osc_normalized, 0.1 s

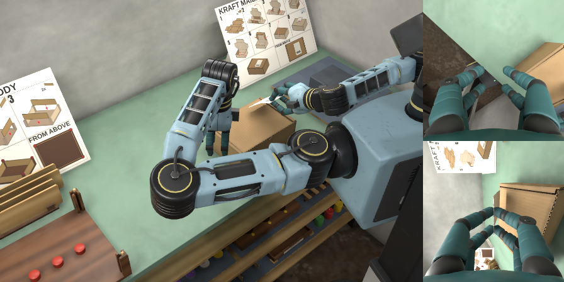R 480 89 972, 82 29 -50, -47 -17 -87, 0, tips 19 -5 131, 19 6 130, -19 6 130, -19 -5 131. L 324 335 996, 0 0 -100, 91 -42 0, 30, tips 19 23 131, 19 -23 131, -19 -23 131, -19 23 131. Base. Camera -468 632 1808, 69 -24 -69, -33 -94 0

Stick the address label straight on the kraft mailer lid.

[-0.020, 0.109, -0.003, 0.000, 0.000, 0.000, 1.00, 0.000, 0.000, 0.000, 0.000, 0.000, 0.000, 0.000, 0.000, 0.000, 0.000, 0.000, 0.000, 0.000, 0.002, -0.001, 0.000, 0.000, 0.000, 0.47, 0.000, 0.000, 0.000, 0.000, 0.000, 0.000, 0.000, 0.000, 0.000, 0.000, 0.000, 0.000, 0.000, 0.000, 0.000]
